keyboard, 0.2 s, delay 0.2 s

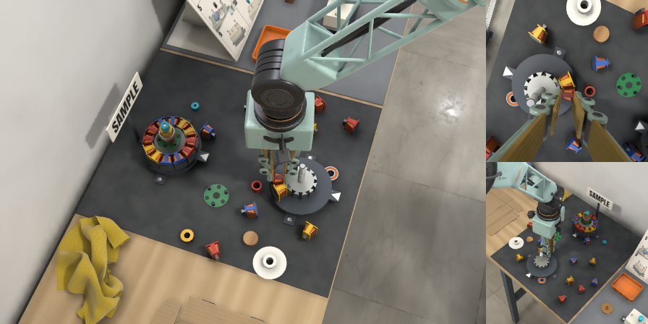R 25 1057 512, 0 100 0, -100 0 8, 21. Camera 1131, -4 89 45, 100 5 0

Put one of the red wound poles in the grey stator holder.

> z15
